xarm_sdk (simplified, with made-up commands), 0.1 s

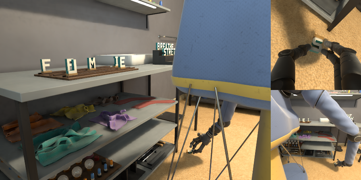R 424 -714 82, 56 24 -79, 59 -79 17, 36, tips 0 -27 176, 15 35 178, -15 28 180. Base. Camera -118 645 906, 64 -74 -21, -76 -65 -2
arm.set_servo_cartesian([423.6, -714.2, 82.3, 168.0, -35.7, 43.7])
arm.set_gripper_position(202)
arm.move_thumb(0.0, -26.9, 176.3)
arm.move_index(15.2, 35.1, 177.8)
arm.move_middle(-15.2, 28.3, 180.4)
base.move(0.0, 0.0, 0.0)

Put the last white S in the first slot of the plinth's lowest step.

arm.set_servo_cartesian([414.5, -714.6, 89.5, 168.1, -35.9, 43.8])
arm.set_gripper_position(118)
arm.move_thumb(0.0, -17.2, 173.4)
arm.move_index(15.2, 34.6, 177.7)
arm.move_middle(-15.2, 15.2, 176.9)
